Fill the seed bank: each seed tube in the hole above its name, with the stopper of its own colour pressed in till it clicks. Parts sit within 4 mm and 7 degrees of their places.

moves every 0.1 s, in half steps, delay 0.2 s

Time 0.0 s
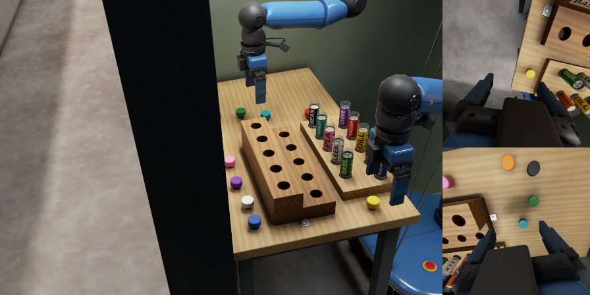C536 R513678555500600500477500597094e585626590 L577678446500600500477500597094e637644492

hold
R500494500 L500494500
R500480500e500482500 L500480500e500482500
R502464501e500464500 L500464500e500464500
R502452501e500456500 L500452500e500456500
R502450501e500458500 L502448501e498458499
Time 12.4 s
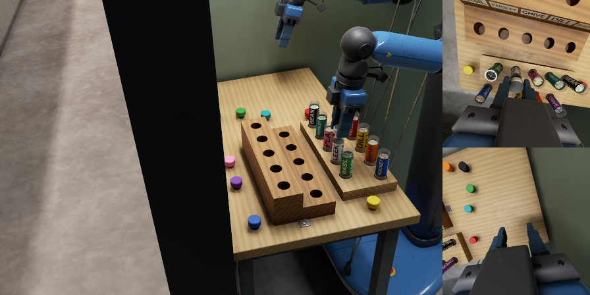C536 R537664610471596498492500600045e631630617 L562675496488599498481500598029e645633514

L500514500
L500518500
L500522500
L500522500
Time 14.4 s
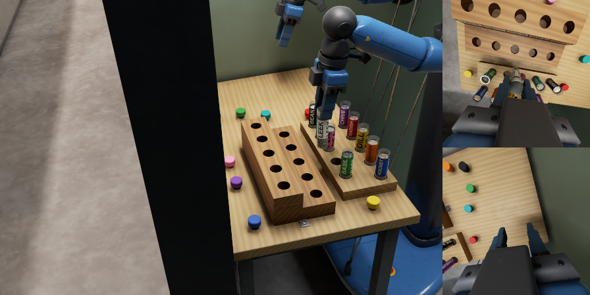C536 R537664610471596498492500600045e631630617 L547663504488599497481500598029e628635510

L439490574
L454494570
L469510556501500503500
L480526541
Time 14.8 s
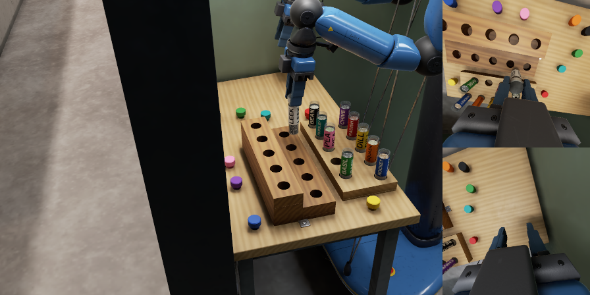C536 R537664610471596498492500600045e631630617 L534662518487599497481500598029e617634511

L490530522
L498524505
L500514500
L501506498
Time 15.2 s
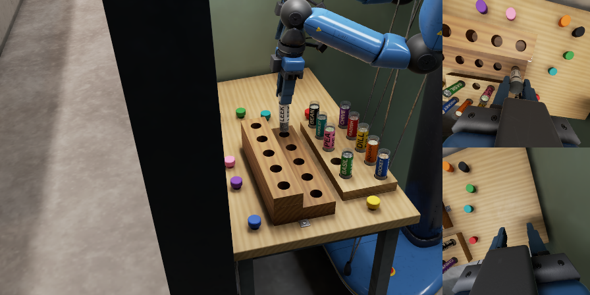C536 R537664610471596498492500600045e631630617 L530667526486599498480500598029e613633513

L500502500
hold
L500500500
hold
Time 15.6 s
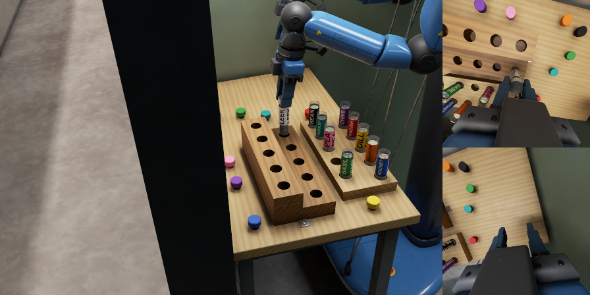C536 R537664610471596498492500600045e631630617 L530668526486599498480499598029e614633513

hold
L501504498
L503508499
L502512501
L500516500
L500524500
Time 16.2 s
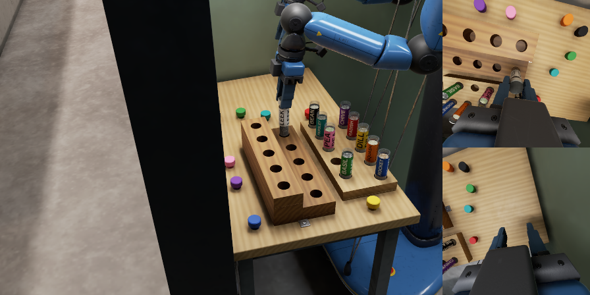C536 R537664610471596498492500600045e631630617 L530669525486599498480499598029e614633513

L500530500
L500528500
L500520500
L500510500
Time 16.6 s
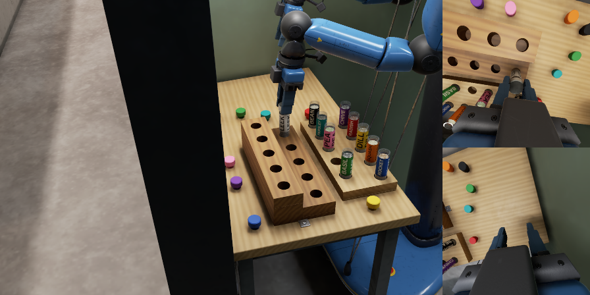C536 R537664610471596498492500600045e631630617 L530675525486599498480499598029e615634512

hold
hold
L500502500500500500515
hold
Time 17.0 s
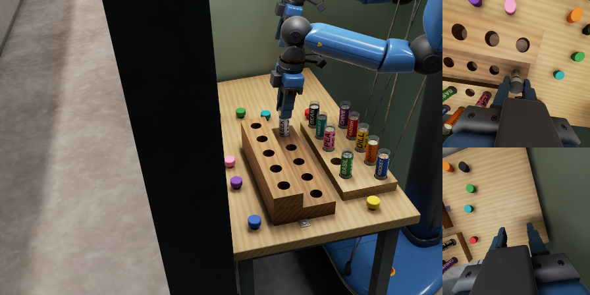C536 R537664610471596498492500600045e631630617 L530677525486599498480499598029e616634512

hold
hold
hold
hold
L500490500
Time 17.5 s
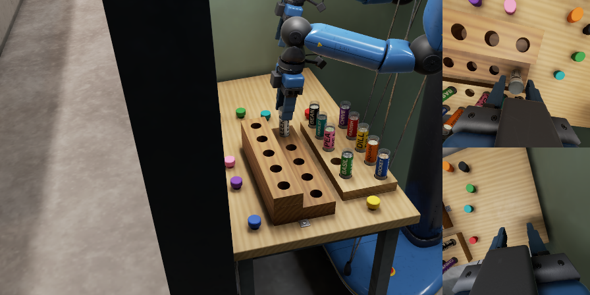C536 R537664610471596498492500600045e631630617 L530678525486599498480500598044e616634512

L500476500
L500460504
L498446510
L492452523499500502500
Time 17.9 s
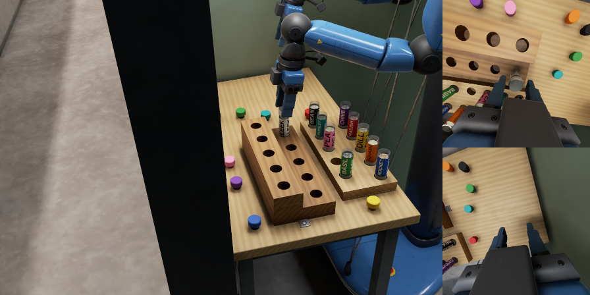C536 R537664610471596498492500600045e631630617 L530674525486599498480499598044e615634512

L487474540498500505500
L485500555498500505500
L483526564499500506500
L481546568499500508500
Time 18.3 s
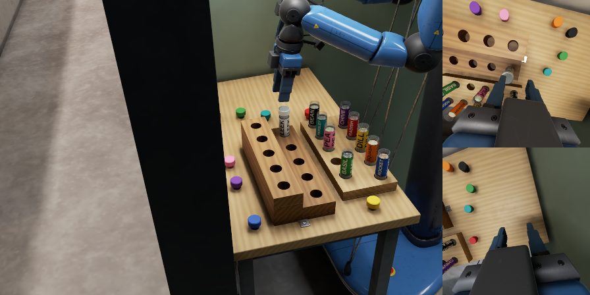C536 R537664610471596498492500600045e631630617 L528666532484599497480500598044e612633514

L482556566499500508500
L480564566499500508500
L481570568499500508500
L483570564499500508500
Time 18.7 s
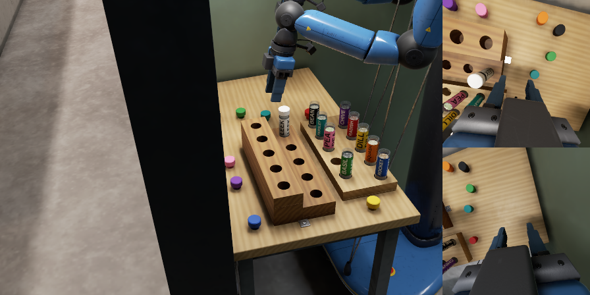C536 R537664610471596498492500600045e631630617 L524677547478597495480501598044e610632518

L485560555501502507500
L490548537
L495534515501500503500
L499520502
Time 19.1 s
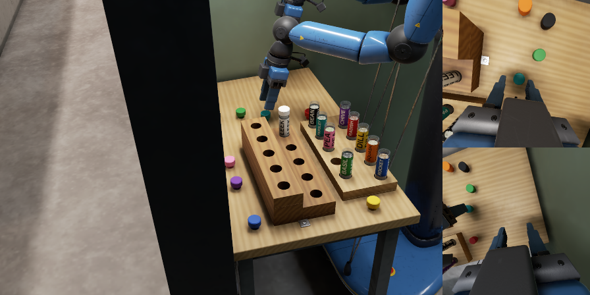C536 R537664610471596498492500600045e631630617 L520692561473596494481500598044e605630524

L500510500
L500504500
L500502500
hold
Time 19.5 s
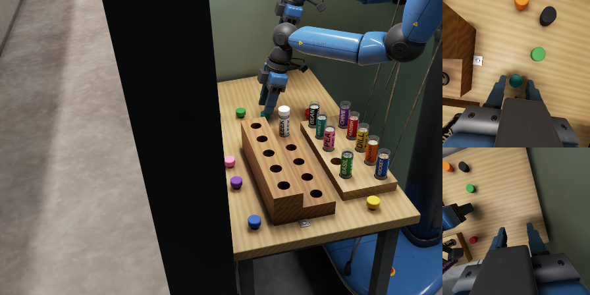C536 R537664610471596498492500600045e631630617 L520695561473596495481500598044e605630524

hold
hold
L500510500
L501522498
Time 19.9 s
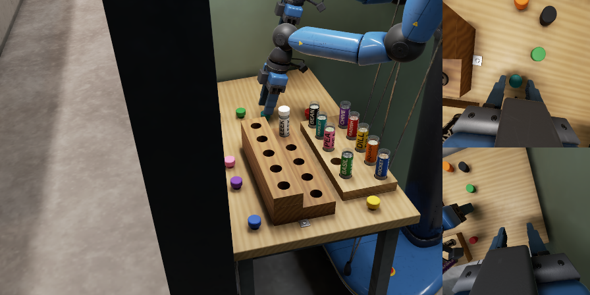C536 R537664610471596498492500600045e631630617 L520695561473596495481500598044e605630524

L500526500
L500524500
L500518500
L500510500
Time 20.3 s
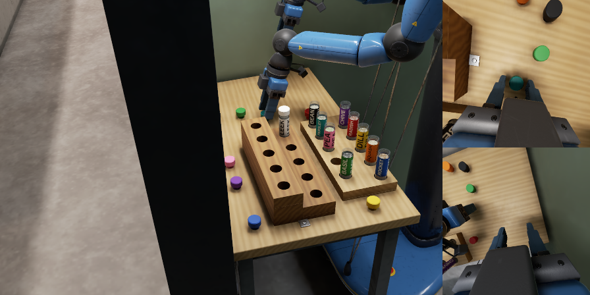C536 R537664610471596498492500600045e631630617 L520700561473596495480500598044e604630524

hold
L502500501
L502500501500500500476
hold
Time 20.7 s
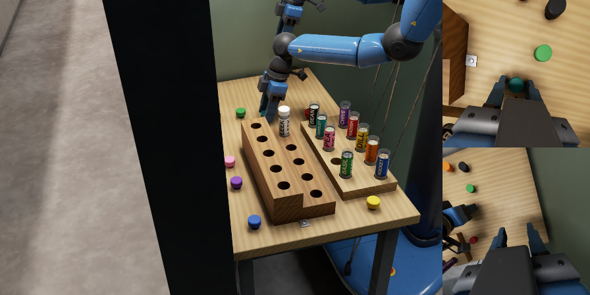C536 R537664610471596498492500600045e631630617 L520702561473596495480500598044e604630524

hold
hold
hold
hold
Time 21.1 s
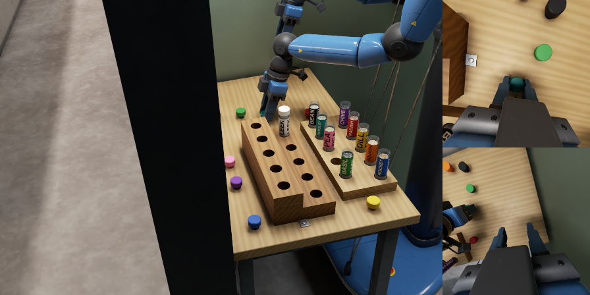C536 R537664610471596498492500600045e631630617 L520702561473596495480500598029e604630524

L501496498
L501486498
L503474499
L511462490
L524456475
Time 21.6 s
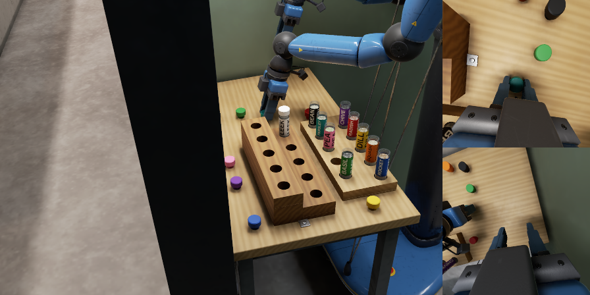C536 R537664610471596498492500600045e631630617 L520700561473596495481500598029e605630524

L540452459
L552448446
L559446439
L560444437
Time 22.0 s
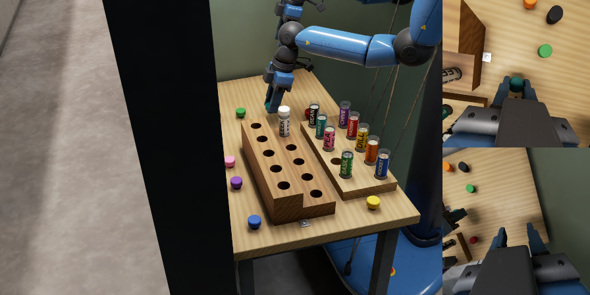C536 R537665610471596498492500600045e631630617 L527690554473596495481500598029e615633517

L561446439
L559446439
L557448440
L555452443
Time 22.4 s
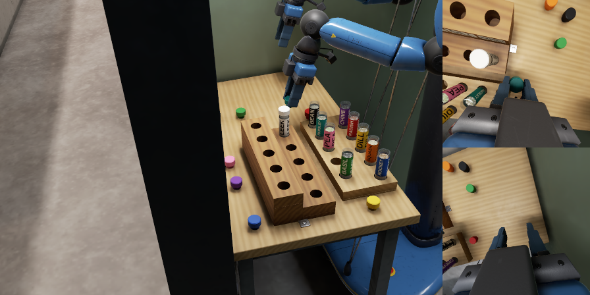C536 R537664610471596498492500600045e631630617 L539679542472596495481499598029e626634511

L550464450
L541482457
L532508466
L525526474
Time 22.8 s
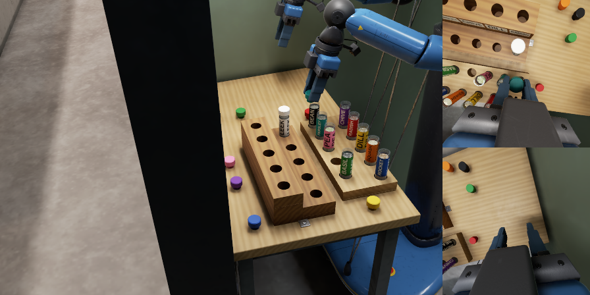C536 R537664610471596498492500600045e631630617 L551669530472596495481499598029e639634506

L513528484
L504522495
L502514501
L499506502
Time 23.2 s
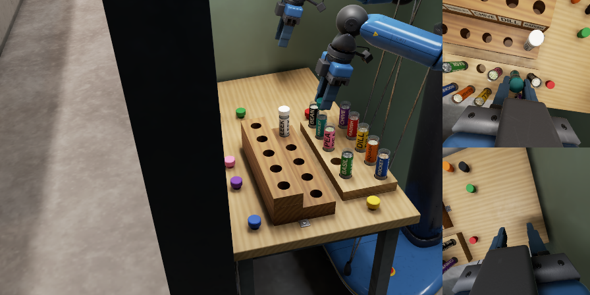C536 R537664610471596498492500600045e631630617 L556672524473596495480500598029e647632504

L500502500
hold
L500500500
hold
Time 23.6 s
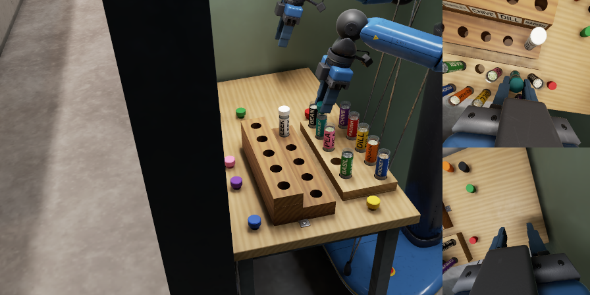C536 R537664610471596498492500600045e631630617 L556674524473596495480500598029e648632504

hold
L500504500
L500508500
L500512500
L500514500
L500518500
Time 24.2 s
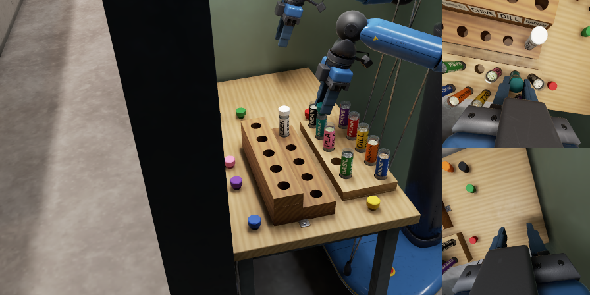C536 R537664610471596498492500600045e631630617 L556675524473596495480500598029e648632504

L502524501
L500522500
L503530499
hold
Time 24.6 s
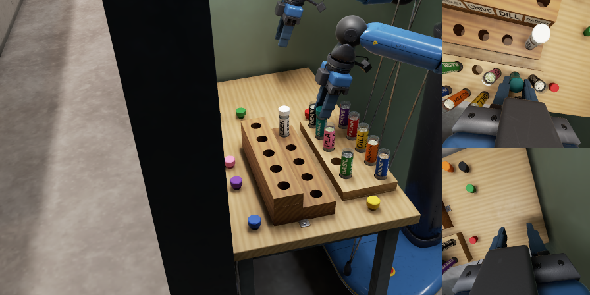C536 R537664610471596498492500600045e631630617 L556678524472596495480500598029e648632504

L503530497
hold
hold
L503500497
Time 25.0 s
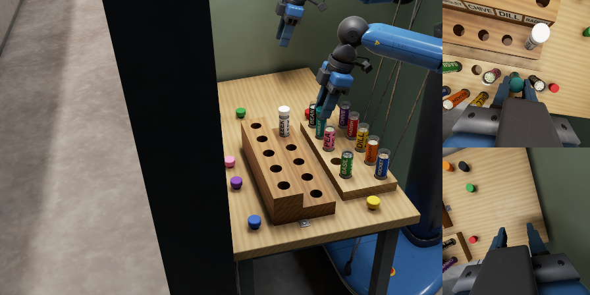C536 R538664610470595498492500600045e631630617 L556679524470595494480500598029e649632504

L503472497
L496444498
L495434496
L486444481
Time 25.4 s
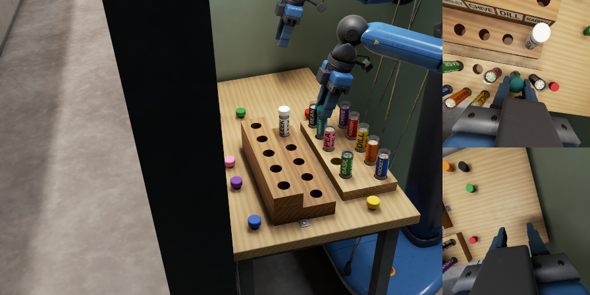C536 R537665610471596498492500600045e631631617 L556677524472596495481500598029e648632504

L475460463
L458468442
L447472427
L441474420499500502500
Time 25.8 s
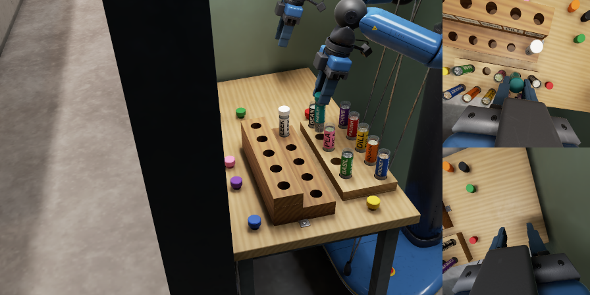C536 R537664610470596498492500600045e631630617 L553665520473596495481500598029e643633507

L441472420
L443472421
L442470422499500502500
L444470423
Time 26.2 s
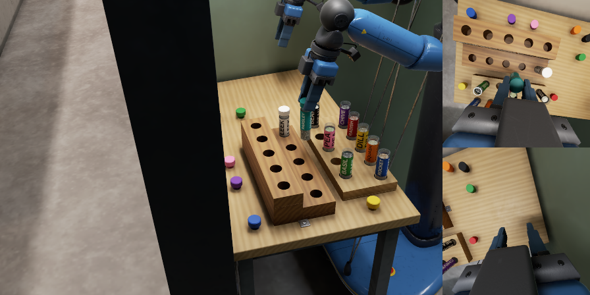C536 R537664610471596498492500600045e631630617 L539658500472596495481499598029e626634510

L446472424
L451480433
L459488445499500502500
L470508459
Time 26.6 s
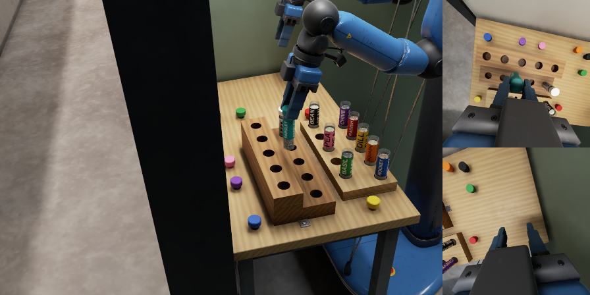C536 R537664610471596498492500600045e631630617 L528652485472596495481499598029e613633506

L480526470
L489526484
L497520497
L500514500
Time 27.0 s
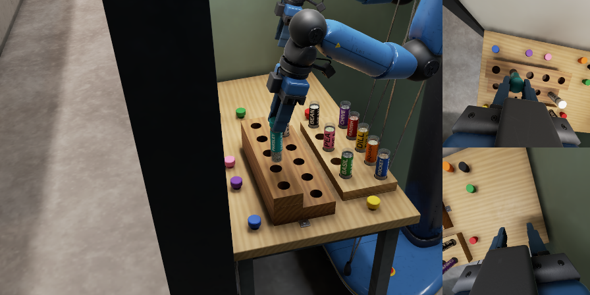C536 R537664610471596498492500600045e631630617 L521654475471596495481499598029e606631502

L500508500
hold
hold
hold
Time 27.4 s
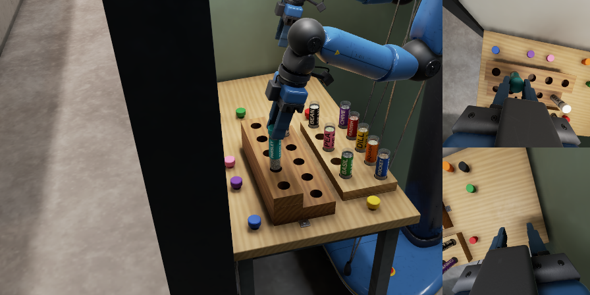C536 R537664610471596498492500600045e631630617 L520657475471596495481499598029e607632502

L502502501
L502506501501500498500
L502512501
L501516498
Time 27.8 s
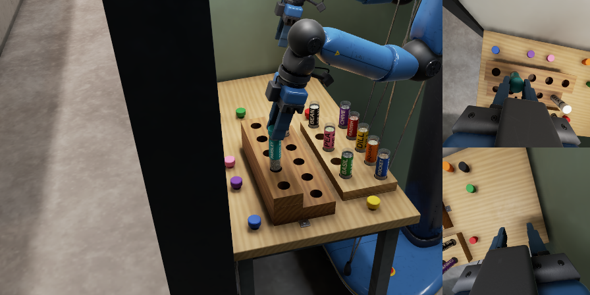C536 R537664610471596498492500600045e631630617 L520658475471596495481499598029e607632502

L501524498
L500530500
L502528501
L502520501
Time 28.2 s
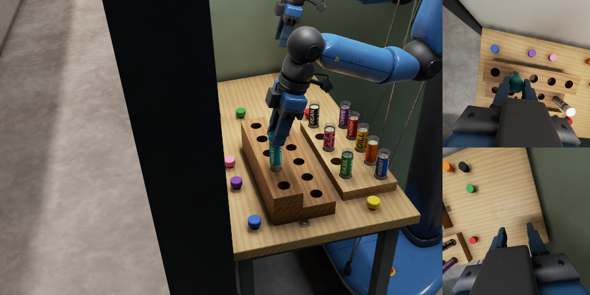C536 R537664610471596498492500600045e631630617 L520663474472596495481499598029e608632503

hold
L500502500
hold
hold
L500502500500500500515
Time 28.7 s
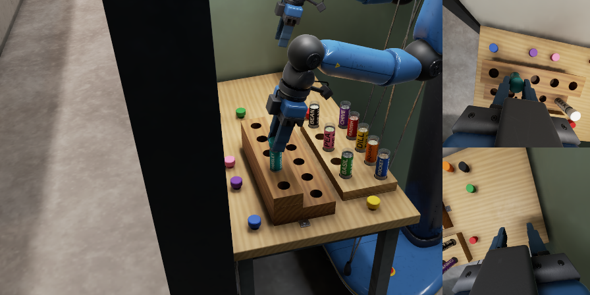C536 R537664610471596498492500600045e631630617 L520666474472596495481499598029e609632503

hold
hold
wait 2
L500498500
L500490500
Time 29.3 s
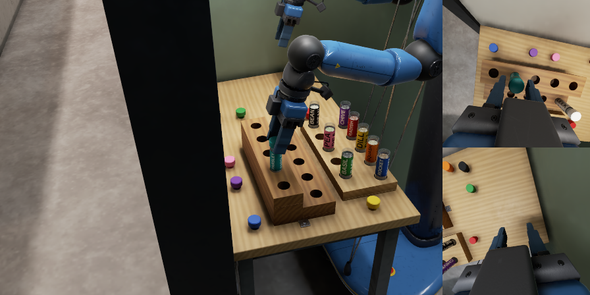C536 R537664610471596498492500600045e631630617 L520666474472596495481499598044e609632503

L500478500
L498464499
L494452499
L481452498501500498500
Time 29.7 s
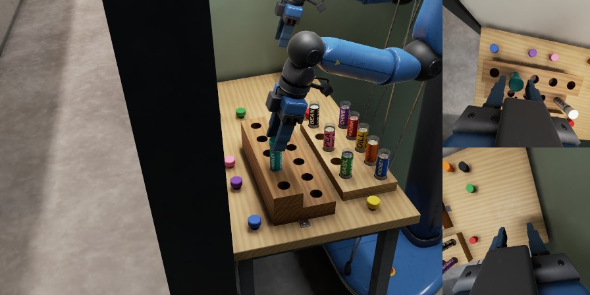C536 R537664610471596498492500600045e631630617 L520663474472596495481499598044e609632503

L465466496502500496500
L455490498
L455516502500500496500
L460544507500500496500
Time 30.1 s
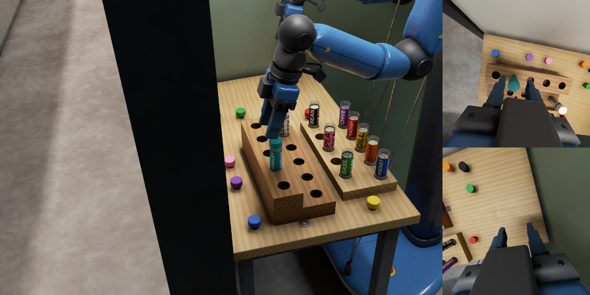C536 R537664610471596498492500600045e631630617 L514655474473596496481499598044e599629500

L463568510500500496500
L462580516
L462586523501500498500
L465586526502500496500
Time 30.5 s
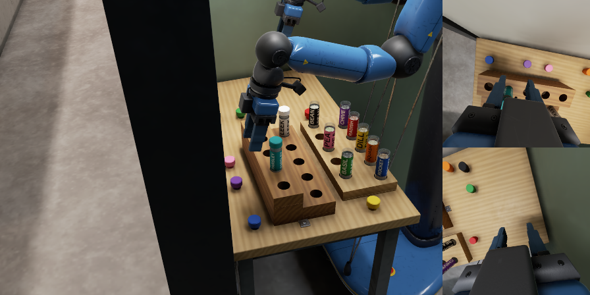C536 R537664610471596498492500600045e631630617 L505668476477597496481500598044e594627500

L468586528
L473576527499500497500
L481564524
L488548517
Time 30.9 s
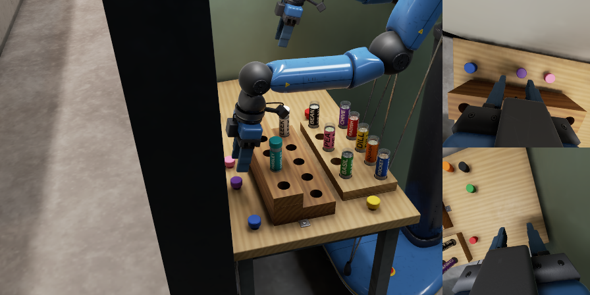C536 R537664610471596498492500600045e631630617 L497687482480598496481500598044e587624501

L496530509
L499516502
L500508500
L501504498
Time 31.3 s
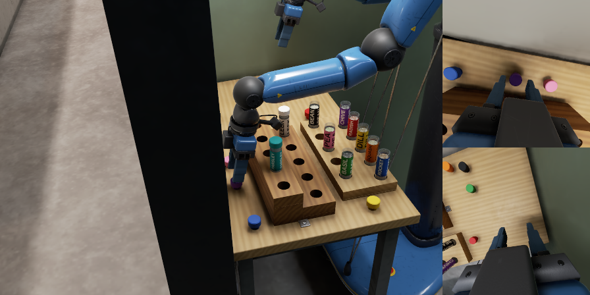C536 R537664610471596498492500600045e631630617 L496695484480598496481500598044e585623502

hold
hold
hold
L502510501
L502522501
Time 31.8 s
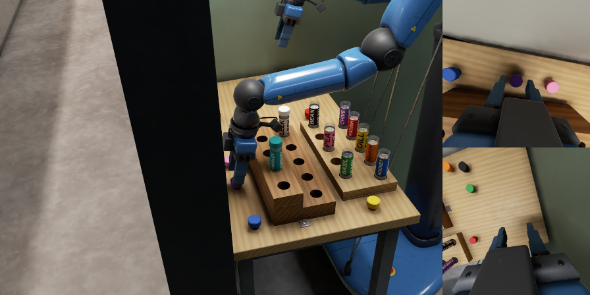C536 R537664610471596498492500600045e631630617 L496695484480598496481500598044e585623502

L500526500
L500524500
L500518500
L500510500
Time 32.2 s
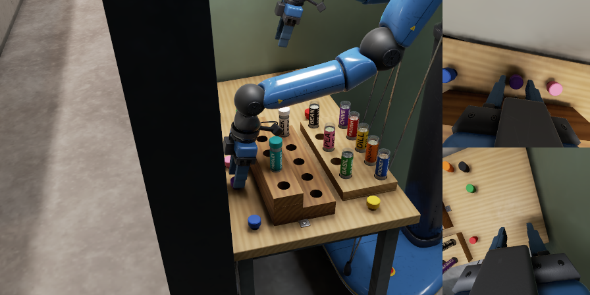C536 R537664610471596498492500600045e631630617 L496700484480598496481500598044e583622501

hold
hold
L500498500500500500476
hold
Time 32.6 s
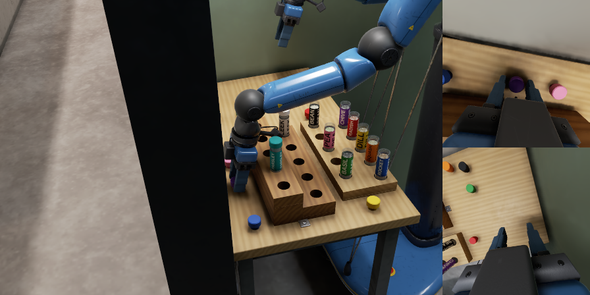C536 R537664610471596498492500600045e631630617 L496702484480598496481500598044e583622501

hold
L500500500
hold
hold
L500498500
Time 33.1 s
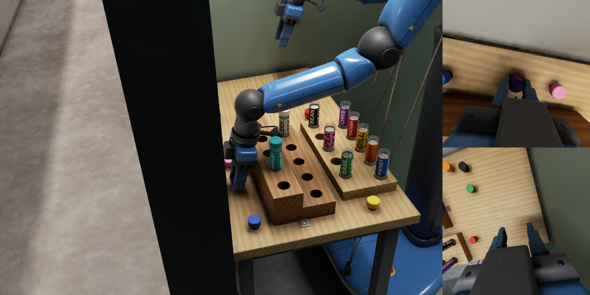C536 R537664610471596498492500600045e631630617 L496702484480598496481500598029e583622501

L500484500
L502468501
L505446504
L510428507
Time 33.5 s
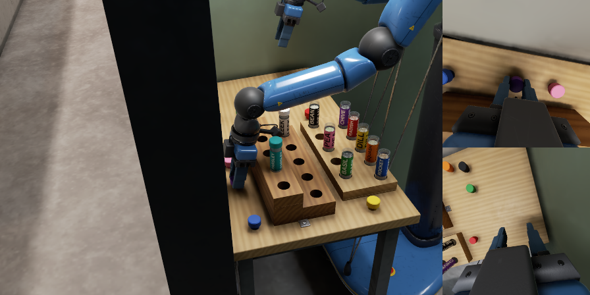C536 R537664610471596498492500600045e631630617 L496700484480598496481500598029e583622501

L518424510
L524428515
L534444521
L545462531501500498500
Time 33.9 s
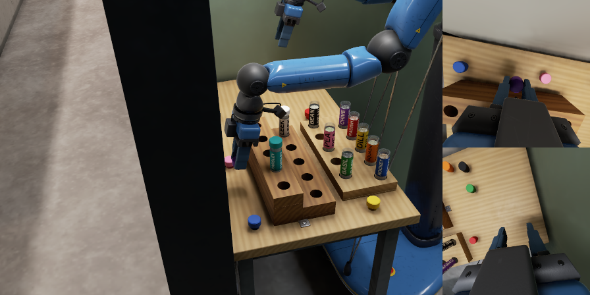C536 R537664610471596498492500600045e631630617 L499682486479598496481500598029e590626503

L560478542
L575484548
L585488555
L588488558
